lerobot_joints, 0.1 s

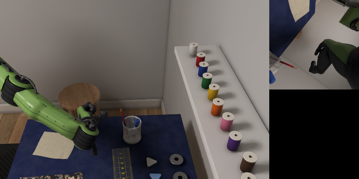R joints -30 80 26 109 -29, 299 -641 218, 97 14 -20, -18 97 -16, 15, tips 17 26 107, 18 68 108, 7 44 74, -10 40 66. Torso joints 637. Camera -244 -1318 980, 59 53 -61, 67 -74 0
{"j1.pos": -30.2, "j2.pos": 80.4, "j3.pos": 26.4, "j4.pos": 108.7, "j5.pos": -28.9, "grip.pos": 15, "thumb_x.pos": 16.9, "thumb_y.pos": 26.0, "thumb_z.pos": 106.7, "index_x.pos": 17.6, "index_y.pos": 67.6, "index_z.pos": 107.9, "middle_x.pos": 6.5, "middle_y.pos": 43.7, "middle_z.pos": 74.0, "ring_x.pos": -9.9, "ring_y.pos": 40.0, "ring_z.pos": 65.7, "t1.pos": 637.4}

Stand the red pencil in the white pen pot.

{"done": true}
